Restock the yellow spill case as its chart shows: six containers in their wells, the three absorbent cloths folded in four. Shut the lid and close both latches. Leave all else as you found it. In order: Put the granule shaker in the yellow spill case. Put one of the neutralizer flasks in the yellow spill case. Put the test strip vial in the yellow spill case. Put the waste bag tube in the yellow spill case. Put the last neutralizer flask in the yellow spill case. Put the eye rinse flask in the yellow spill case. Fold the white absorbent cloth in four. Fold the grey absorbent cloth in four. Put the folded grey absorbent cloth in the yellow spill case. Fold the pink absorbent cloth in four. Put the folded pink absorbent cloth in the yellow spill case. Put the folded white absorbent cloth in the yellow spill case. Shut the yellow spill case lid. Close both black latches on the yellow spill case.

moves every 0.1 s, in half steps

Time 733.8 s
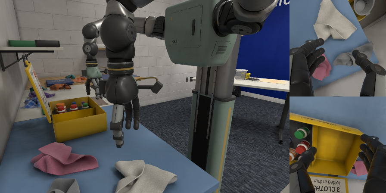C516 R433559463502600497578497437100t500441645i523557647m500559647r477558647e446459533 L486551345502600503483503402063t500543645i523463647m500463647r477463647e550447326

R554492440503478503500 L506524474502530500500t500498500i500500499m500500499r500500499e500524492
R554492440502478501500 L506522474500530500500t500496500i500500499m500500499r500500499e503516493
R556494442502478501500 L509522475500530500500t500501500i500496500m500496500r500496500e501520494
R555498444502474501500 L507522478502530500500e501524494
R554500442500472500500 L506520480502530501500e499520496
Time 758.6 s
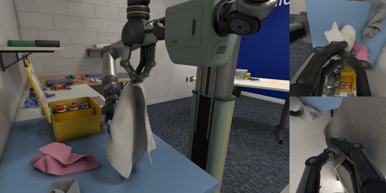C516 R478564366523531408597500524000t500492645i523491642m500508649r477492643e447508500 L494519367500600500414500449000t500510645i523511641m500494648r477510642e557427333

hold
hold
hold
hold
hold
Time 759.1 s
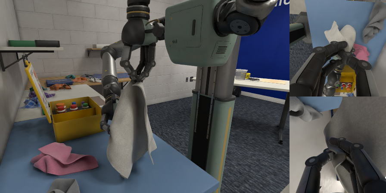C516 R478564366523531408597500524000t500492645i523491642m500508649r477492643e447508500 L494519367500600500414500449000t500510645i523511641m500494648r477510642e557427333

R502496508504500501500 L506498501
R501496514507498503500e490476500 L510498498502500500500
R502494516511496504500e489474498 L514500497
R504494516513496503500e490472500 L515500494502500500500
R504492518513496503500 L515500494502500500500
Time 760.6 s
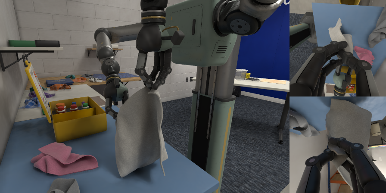C516 R479558382527567431594499535000t500493645i523491642m500509649r477492642e440482500 L505523361502600507414506449000t500510645i523511641m500494648r477510641e569432326

R510480526522492507500 L517512494504500499500
R510482526522492507500 L518512496504500499500
R510480524522494505500e501448471 L518514496504500499500e505508497
R512478524522494505500 L516514496504500499500e509510496
R514478523522492507500 L514514499504500499500
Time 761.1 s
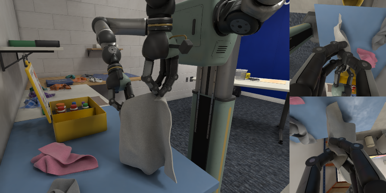C516 R482553389527581447591496541000t500493645i523491642m500509649r477491642e440469494 L509527359503599511414508449000t500509645i523511641m500494648r477510641e573435323

R514478523522492507500 L514516499504500499500
R511476522522494505500 L514514499
R511478520522494505500 L512514499504500499500
R512478518520494506500 L511514502
R514478517520494506500 L511516502504500499500
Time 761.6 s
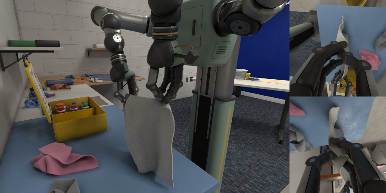C516 R485548395525591466589493545000t500493645i523491642m500509649r477491642e442458486 L512531359504599514414511450000t500509645i523511641m500494648r477510641e575439321

R514480517518494506500 L509516502
R514480515518494506500 L509514504502500500500
R514482515517494504500 L508512506502500500500
R513482513515494505500 L507512504504500499500
R513482513514496505500 L505512505
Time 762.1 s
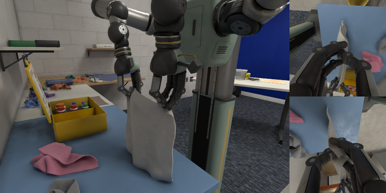C516 R488543399522596482587489548000t500494644i523491642m500509649r477491642e446450477 L514536359505598517414513450000t500509645i523511641m500494648r477510641e576442320

R513484511513496503500 L505512505502500500500
R511486510513496503500 L505510505
R508486508511496504500 L503508505502500500500
R510488508509496502500 L503506505
R506494507506498501500
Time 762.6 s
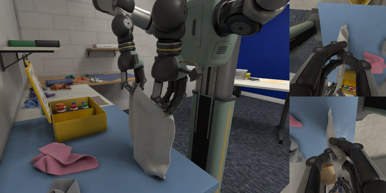C516 R491539401519598494585487550000t500494644i523490642m500509649r477491642e450445471 L515539360505598519414514450000t500509645i523511641m500494648r477510641e576444319

L501500504
hold
hold
hold
hold
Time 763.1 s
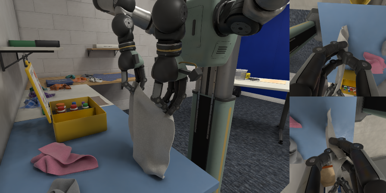C516 R491539401519598495585486550000t500494644i523490642m500509649r477491642e450445470 L515539360505598519414514450000t500509645i523511641m500494648r477510641e576444319

hold
hold
L501498504
hold
hold
L501498504
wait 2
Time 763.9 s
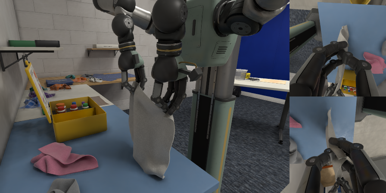C516 R491539401519598495585486550000t500494644i523490642m500509649r477491642e450445470 L515539360505598519414514450000t500509645i523511641m500494648r477510641e576444319

R505496505 L505494505
R510494508 L510492508
R517492512501500498500 L517488510501498498500
R522490515 L521484511
R527490518501500498500e502492501 L526482514501500496500e513490501
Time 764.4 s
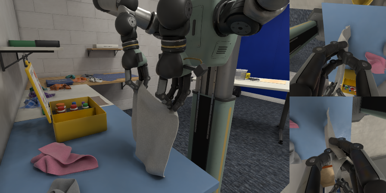C516 R495538403520598496585484550000t500494644i523490642m500509649r477491642e450445471 L519536362506598520415516450000t500509645i523511641m500494648r477510641e579444319

R531490519503500495500 L530480515503500495500e515490503
R531492517503500495500 L530478515503500495500
R524496513503500495500 L526480514503500495500
R502504501 L511492504
R482512492 L492504492501500498500
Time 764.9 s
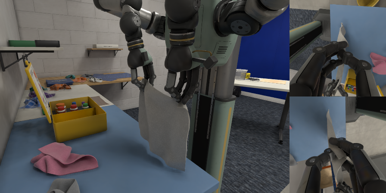C516 R499537405524597498585480550000t500494644i523490642m500509649r477491642e451444471 L524533364510597522416520450000t500509644i523511641m500494648r477510641e583442319

R472518486500500498500 L476512487
R470518486 L472516486
R472518486 L472518486
R474518487 L474518487
R476520487 L476518487
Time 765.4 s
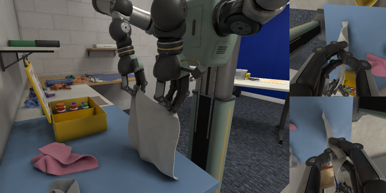C516 R491543400525597498584479550000t500494644i523490642m500509649r477491642e450448469 L517538359511597523416521450000t500509644i523511641m500494648r477510641e576443320

R476520487 L476520487500498500500
R477522489 L474522487
R475522489 L475524489
R474522487 L477524489e468502505
R476522487 L477522489
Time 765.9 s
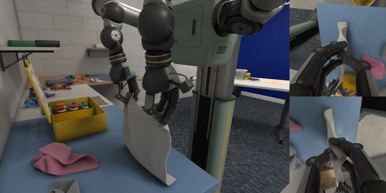C516 R484549396525597498584479550000t500494644i523490642m500509649r477491642e450451466 L510545355511597523416521450000t500509644i523511641m500494648r477510641e569445320

R479522489 L476522487
R477524489 L476524487
R477524489 L477522489e473524500
R476524487 L477524489e471530501
R477524489 L477524489e475528500
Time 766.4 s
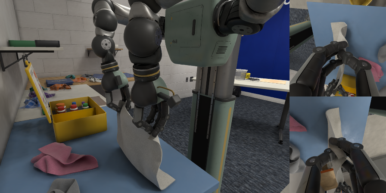C516 R478556392525597498584479550000t500494644i523490642m500509649r477491642e451455463 L503552351511597523416521450000t500509644i523511641m500494648r477510641e563450320

R479524489 L477524489e472516504
R479524489499500502500 L479524490e471512507
R479524490 L479524490499502502500
R479524490 L479526489
R479526490 L479526489
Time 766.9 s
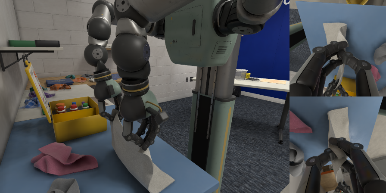C516 R472564389524597498584480550000t500494644i523490642m500509649r477491642e452460459 L497559347510597522416520450000t500509644i523511641m500494648r477510641e556454321

R477526489499500502500 L479526490
R479524489 L479526490499498502500e480526503
R479526490 L479526490e480534503
R479526490 L479526489499500502500e477528505
R479524489499500502500 L477526489e473522508
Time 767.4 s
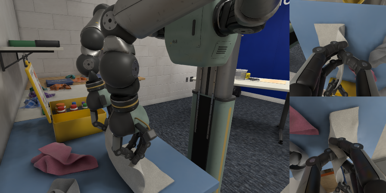C516 R466571385523597498584481550000t500494644i523490642m500509649r477491642e454465455 L491567343509597522416519450000t500509644i523511641m500494648r477510641e551460322

R479524490 L479524490
R482522492 L482522492499500502500
R484518492498500500500 L484520493
R488514494 L488514494
R493510497 L493508497498500500500
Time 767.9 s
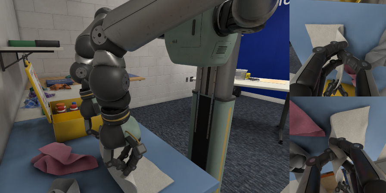C516 R461577382522597497584482550000t500494644i523490642m500509649r477491642e456469451 L486572341508597521415518450000t500509644i523511641m500494648r477510641e546464324

L498504500
R499500502 L500500502
hold
R501498504
hold
hold
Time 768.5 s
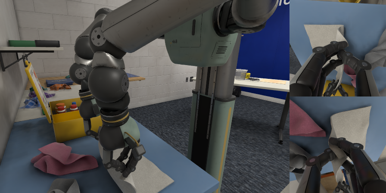C516 R461577382522597497585482550000t500494644i523490642m500509649r477491642e457470451 L486573341508598521415517450000t500509644i523511641m500494648r477510641e545464325

R503498505497500503500 L505498505499500502500
R508498508496500507500 L510500508497500505500
R511500512494500510500 L517500512494498510500
R513502513493500512500 L522500515493498512500
R518502514491498514500 L527502518491498514500
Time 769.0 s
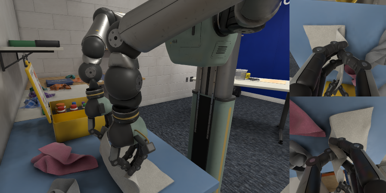C516 R463578384514599492585492551000t500494644i523490642m500509649r477491642e454468455 L489573343500599516415509448000t500509644i523511641m500494648r477510641e552464322

R519502518491498514500 L527504520490498517500
R519502518491498514500e490488517 L528504522490498517500
R521504518490498517500 L528504522492498516500
R521506518490498517500 L530506522490498517500
R519506518490498517500 L530510522490498517500
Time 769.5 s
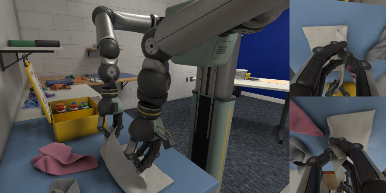C516 R468579388499599483584509553000t500494644i523490642m500509649r477491642e451466459 L497575348484599507416490447000t500509644i523511641m500493648r477510641e565466317

R519508518490498517500 L530512522490498517500
R521512518489498515500 L530516522490498517500
R521514518489498515500e498508500 L530518522490496517500e537534493
R519516518489496515500e501508496 L528520522490496517500e536536494
R519518518490496517500 L528522522490498517500e530530497
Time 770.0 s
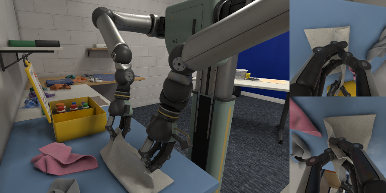C516 R473583392486595473580527554000t500494644i523490642m500509649r477491642e451467460 L504581353469595496421472446000t500509644i523511641m500493648r477510641e575473315

R519518518490498517500 L528524522490498517500i500499500e529532499
R518516516489498515500 L525522521490496517500e531538501
R518518516489496515500 L523522521489496515500e535548502
R519522518489496515500 L523524521489498515500
R523526519487498515500e503544495 L528530522491498514500
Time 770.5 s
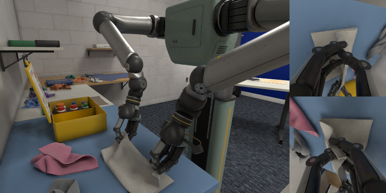C516 R478589396473589464573543553000t500494644i523490642m500509649r477491642e452471457 L510588358457589486427456447000t500509644i523510641m500493649r477510641e584483315

R522526522489498515500e499558506 L528528522491498514500e543544508
R519520518491498512500e501548504 L523524519493498512500e539542509
R513516513492498510500e502538501 L520520514494498510500e529532510
R509512510496500507500e501530504 L512512509496500507500e520524508
R504506507e499518504 L508506506
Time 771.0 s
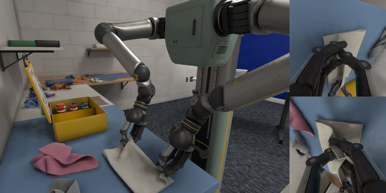C516 R481594399466584458568553550000t500494644i523490642m500509649r477491642e453483458 L515593361450584480432448449000t500508644i523510641m500493649r477510641e592492317

L502502501499500502500
R500498502
hold
L501498504
R500500502 L503498505
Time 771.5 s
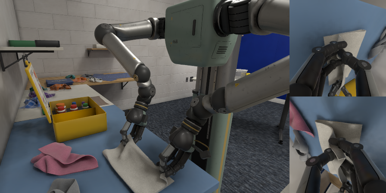C516 R481594399466584458568553550000t500494644i523490642m500509649r477491642e453484458 L515593361449584480432447449000t500508644i523510641m500493649r477510641e593493317

L504500507e507508503
R499502502 L506502509e512514506
R499502502 L511502512e511510504
R499502502 L511500510e505506503
L508500508e502504501
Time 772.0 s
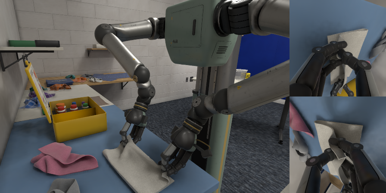C516 R481594399466584458568553550000t500494644i523490642m500509649r477491642e453484458 L517594363449584480432447449000t500508644i523510641m500493649r477510641e595495318

R500500502
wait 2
Rt500517490m500481492
Rt500510493i500507502m500488494r500506501 Lt500489494i500493503m500511495r500493503
Rt500495499i500518504m500501497r500518504 Lt500503498i500481504m500497497r500482504
Rt500484501i500523504m500510498r500521504 Lt500513501i500478504m500488498r500477504
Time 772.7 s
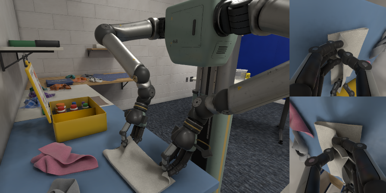C516 R481595399466584458568553550001t500492643i523501644m500511648r477502645e453485458 L517594363449584480432447449002t500509643i523499644m500490647r477500644e595495318

Rt500482502i500526503m500512498r500523503 Lt500515501i500477503m500487498r500474503
Ri500517501r500516501 Lt500513502i500484502r500483502
Rt500493501i500509501m500505500 Lt500506501m500495500
Rt500498500m500501500
hold
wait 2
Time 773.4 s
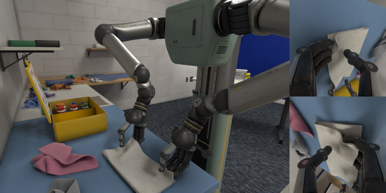C516 R481595399466584458568553550026t500477645i523521647m500521647r477521646e453485458 L517594363449584480432447449026t500523645i523479647m500479646r477479647e595495318

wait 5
R506496507t500496500i500503500m500503500r500503500 L506496507t500503500i500496500m500497500r500497500
R513490513t500493500i500507500m500507500r500507500 L512490509t500507500i500493500m500493500r500493500
R519484520t500490500i500510500m500510500r500510500 L521484511t500510500i500490500m500490500r500490500
R525480527t500489500i500511500m500511500r500511500 L526478513t500510500i500491500m500491500r500491500
R526476531500502500500t500489500i500511500m500511500r500511500 L524470513501498498500r500494500
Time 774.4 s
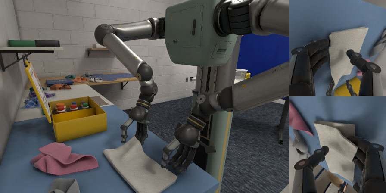C516 R485592402466584458568553550044t500469645i523530647m500531647r477530646e453485459 L521591365449584480432447449043t500531645i523470647m500470647r477470647e599495318

R524470531501504498500t500492500 L515468513503494495500
R512474524504508493500 L505474511506492492500
R501482514506512490500 L499480506508490490500e450478487
R498484511506514490500 L498482499506488490500e431478487
R497480513507516488500 L495480497506488488500
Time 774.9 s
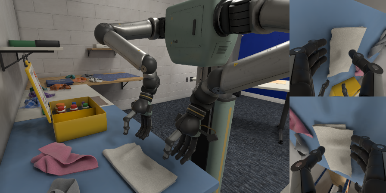C516 R488586408468587463575547546059t500461645i523538647m500538647r477538646e452483459 L522584367456588482433454441050t500535645i523467647m500467646r477467647e592489316

R495472515509518486500 L493472496509484486500
R494466518511520485500 L490466494510482483500
R492464520512522483500 L490464494510480481500
R492464520512524483500e486464518 L489464496510480481500
R492466518512524481500e492452516 L489464496510480481500
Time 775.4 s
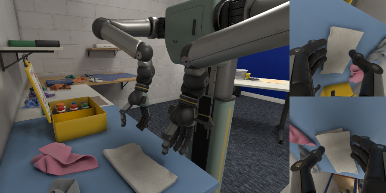C516 R486578412476595478589530534059t500461645i523538647m500538647r477538646e449476464 L520576366472595485438470427050t500535645i523467647m500467646r477467647e573482316

R492466518512522481500e492448518 L489464498512480481500e458450504
R492464518510524483500 L489464498512480481500e460440505
R492464520510524483500 L487462499512480481500e466442506
R491464523512524481500 L487462499512480483500e475444508
R490466519512522481500e489478531 L488466501511482485500e483446506
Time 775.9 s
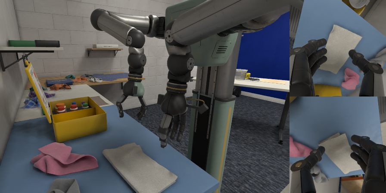C516 R484568417489599492598512514059t500461645i523538647m500538647r477538646e446466471 L517567365490599493450489414050t500535645i523467647m500467646r477467647e565468317

R493472516510518483500e495466522 L490468500509484486500e485458506
R495476514507516488500e499464515 L494472499509486488500e491474506
R496482511506512492500 L494480501506490490500
R498488509505506495500 L496488501503494495500
R499494504501504498500 L499494502501498498500
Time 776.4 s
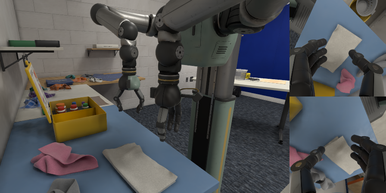C516 R482563420499600500600501502059t500461645i523538647m500538647r477538646e445459475 L515560365500600499459499409050t500535645i523467647m500467646r477467647e563461318

hold
hold
hold
R500498502
R499498504t500497500i500503500m500503500r500503500 L499500504500498500500t500503500i500497500m500497500r500497500
R496498509t500493500i500506500m500506500r500506500 L492500510500494500500t500505500i500495500m500495500r500495500
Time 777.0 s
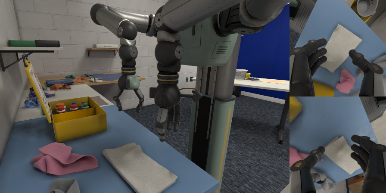C516 R482563421500600500600500501062t500460645i523539647m500539647r477539646e445459475 L515561365500600500460500408052t500536645i523466647m500466646r477466647e562461318

R493498514498498499500t500490500i500509500m500509500r500509500 L482502519500488500500m500495500
R490496519t500489500i500511500m500511500r500511500 L473506527498480500500r500497500
R487496526498498500500t500490500i500510500m500510500r500510500 L465508533498474500500
R486496528496496501500 L458508539498472500500
R485496530496496499500 L456508541498470500500
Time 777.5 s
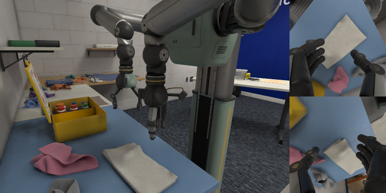C516 R479562426500600497600500504088t500447645i523552647m500552647r477552647e443459482 L506563373501600499481499402059t500539645i523463647m500462646r477463647e550462322

R485496532496496499500 L455508543498468500500e431492537
R485496530 L455508543499466502500e432482543
R485496530498496500500 L454508542499466502500e441494538
R485496530496496501500 L454510540498468500500e447510535
R485496530496496501500 L456510539498468500500e449516537
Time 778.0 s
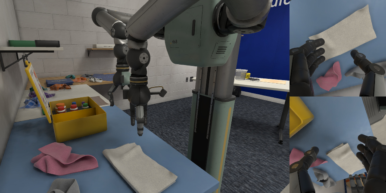C516 R474561434500600494600500507089t500446645i523553647m500553647r477553647e441459495 L493566384501600497512497401059t500539645i523463647m500462646r477462647e533462333

R485496530498496499500 L458510541498466500500e453516536
R485496530498496499500 L462514538499466502500e459518534
R486496530496498501500 L463518533499470502500
R486498530496498501500e500498545 L463524533498476500500
R486500530496496499500 L465532535498480500500
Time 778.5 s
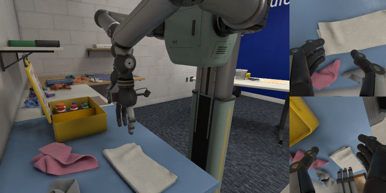C516 R470561442501600491599500510089t500446645i523553647m500553647r477553647e441459508 L482571394502600496539496408059t500539645i523463647m500462646r477462647e521467343

R486500530494496499500 L467540532498482500500
R489502531494498499500 L468546530498482499500
R489502531494498499500 L470548530498482499500
R489502531492496500500 L475550526498484500500
R490502529492496500500 L482554521498488500500
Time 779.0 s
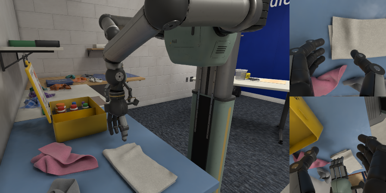C516 R466562451502599484599500513089t500446645i523553647m500553647r477553647e443461524 L473584401504600495553493415059t500539645i523463647m500462646r477462647e512477355

R492504529494498499500 L489556513498492500500
R494504526494498499500 L495552505
R494502520 L500542502
R495500514496498501500 L504532499
R498500509 L503518497
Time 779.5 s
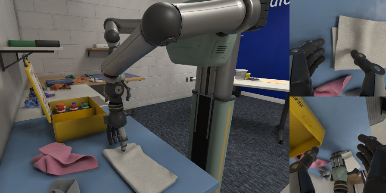C516 R464563456503598479599500515089t500446645i523553647m500553647r477553647e447464537 L472597403505600494555492417059t500539645i523463647m500462646r477462647e510486361

L504508499
hold
L502498500
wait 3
R503498497 L503498497
hold
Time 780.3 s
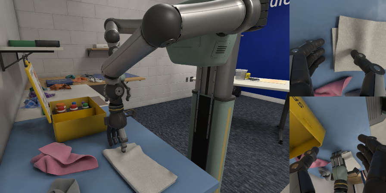C516 R464563457503598479599500515089t500446645i523553647m500553647r477553647e447464538 L472597403504600494555492417059t500539645i523463647m500462646r477462647e510487361

hold
R504498499
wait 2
L502500500
L502502500
L504504499
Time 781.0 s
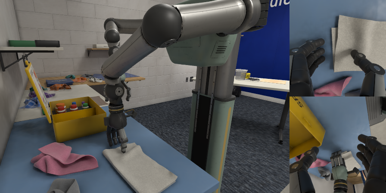C516 R464563456503598479599500515089t500446645i523553647m500553647r477553647e447464538 L472598402504600494555493417059t500539645i523463647m500462646r477462647e510487361

L504506499
L504506499
L502506500
Li500499500
L503504497500500500500
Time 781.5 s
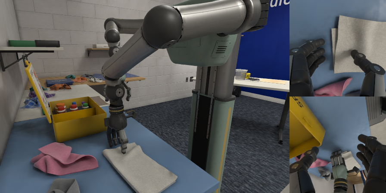C516 R464563456503598479599500515089t500446645i523553647m500553647r477553647e447464538 L472598402504600494555493417059t500539645i523463646m500463646r477463646e511488360

Lr500498501
hold
Li500498501m500499501
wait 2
L502506500500500500500r500498500
L502506500502500501500i500498500
